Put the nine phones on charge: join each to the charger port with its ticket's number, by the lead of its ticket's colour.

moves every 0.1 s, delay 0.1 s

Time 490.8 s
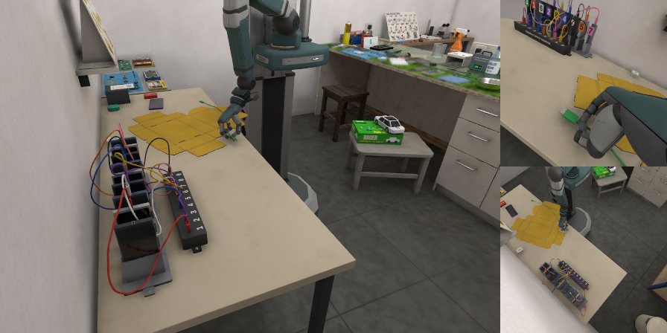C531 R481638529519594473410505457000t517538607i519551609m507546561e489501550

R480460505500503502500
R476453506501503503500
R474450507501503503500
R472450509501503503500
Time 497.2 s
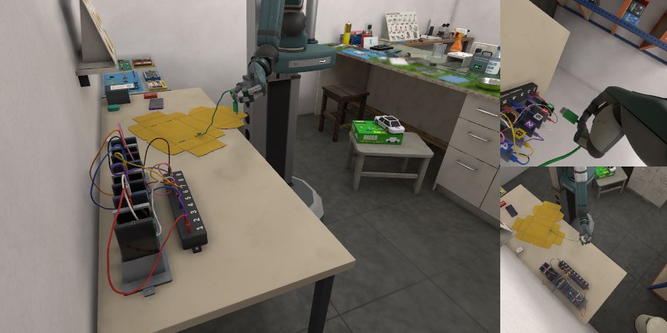C531 R490572448421526445557501418000t517538608i519551609m507546562e526476543

B563499494
B564500496
B562500497
B557500495
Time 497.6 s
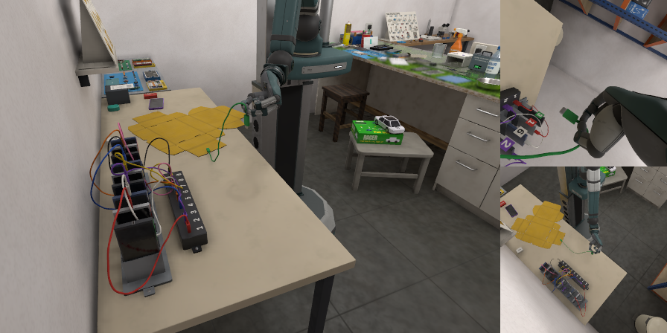C531 R500572421420526446556501417000t517538608i519551609m507546562e538476512

B550500495
B540500497
R500499501 B528500498
B516500499
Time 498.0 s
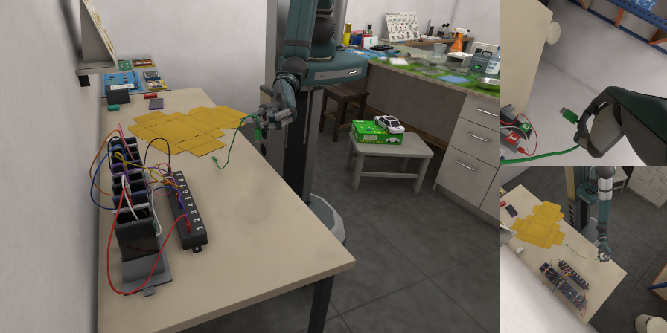C531 R505572406419526447555501416000t517538608i519551609m507546562e543476499

hold
hold
hold
hold
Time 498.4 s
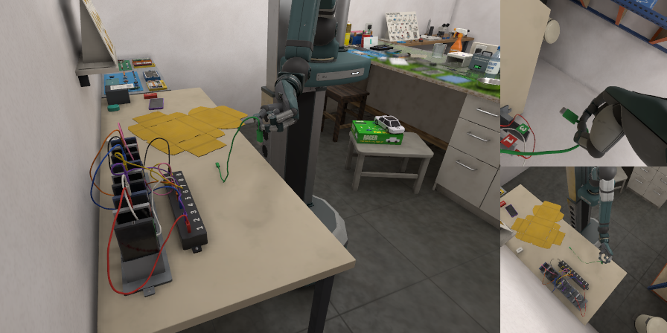C531 R505572404419526448555501416000t517538608i519551609m507546562e544476495

hold
hold
hold
R489511501501502500500
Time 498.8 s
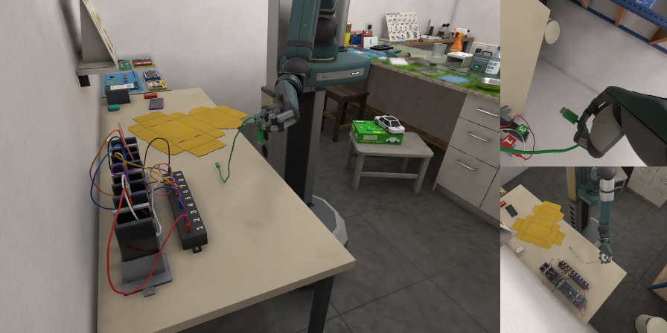C531 R505572404419526447555501416000t517538608i519551609m507546562e545476495

R477523501501504500500
R467532501501505500500
R462537502502506501500
R459539503502507501500t503518489i504484488
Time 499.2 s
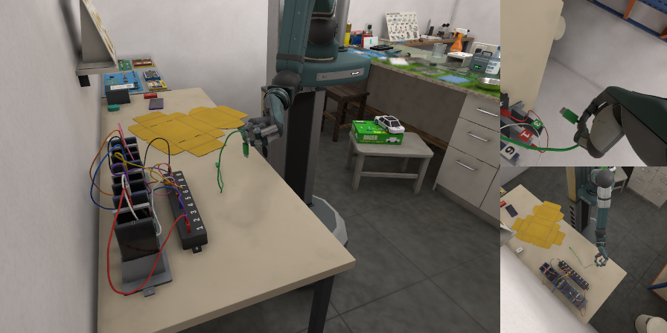C531 R495582404416527453549502413000t517538608i519551609m507546562e540482490

R459540503502507500500t503521486i504481485
R459540502502506500500t504523483i505479482
R460539502502506501500t504525481i506477480
R464537501502505501500t505528478i507475477
